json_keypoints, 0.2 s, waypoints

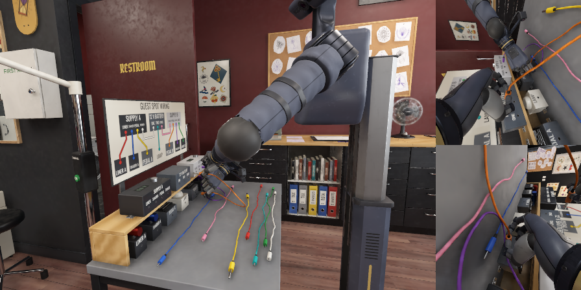R 540 -132 23, 71 0 -70, -1 100 0, 2, tips 17 35 105, 21 58 110, 7 45 62, -10 44 55, -23 43 50. L 496 3 161, 73 -7 -68, 2 100 -9, 3, tips 17 -34 106, 18 -59 108, 6 -45 62, -10 -43 56, -22 -41 51. Base. Camera 194 898 435, 25 -96 -16, -97 -25 -3
{"right": {"points": [454.9, -132.7, 107.0, 540.5, -143.1, 22.8, 540.3, -121.5, 22.8], "thumb": [17.0, 35.3, 105.4], "index": [20.6, 58.4, 110.0], "middle": [6.7, 45.3, 61.7], "ring": [-10.3, 43.5, 55.3], "little": [-22.6, 42.8, 49.8]}, "left": {"points": [408.2, 11.5, 242.8, 495.9, 14.4, 160.1, 495.5, -8.5, 162.1], "thumb": [16.7, -34.0, 105.9], "index": [18.2, -58.6, 108.3], "middle": [6.1, -45.3, 62.2], "ring": [-9.7, -42.7, 55.6], "little": [-21.7, -41.5, 50.7]}, "base": [0.0, 0.0, 0.000]}

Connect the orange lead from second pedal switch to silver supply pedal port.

{"right": {"points": [454.5, -132.9, 106.6, 540.4, -142.3, 22.8, 540.3, -122.3, 22.8], "thumb": [18.9, 47.2, 99.7], "index": [21.0, 44.1, 100.5], "middle": [6.7, 45.3, 62.6], "ring": [-10.4, 43.9, 54.9], "little": [-21.6, 41.8, 50.8]}, "left": {"points": [408.1, 11.5, 242.9, 495.7, 12.9, 160.3, 495.4, -7.0, 162.0], "thumb": [16.8, -38.0, 103.9], "index": [19.1, -52.5, 105.3], "middle": [6.1, -44.6, 62.4], "ring": [-9.8, -42.9, 55.4], "little": [-21.2, -41.0, 51.1]}}
